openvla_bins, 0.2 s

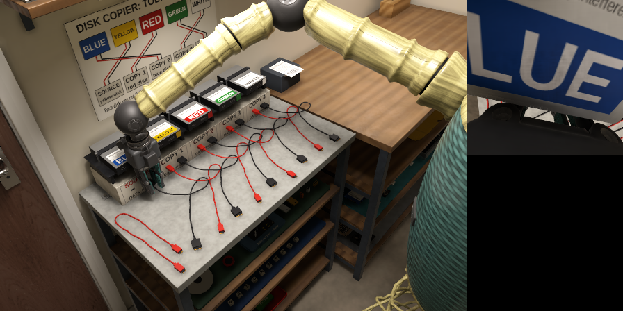R -237 79 1176, 10 76 64, 72 -50 49, 23. Camera 861, -7 -75 -65

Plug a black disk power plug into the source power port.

124 126 131 128 128 128 0
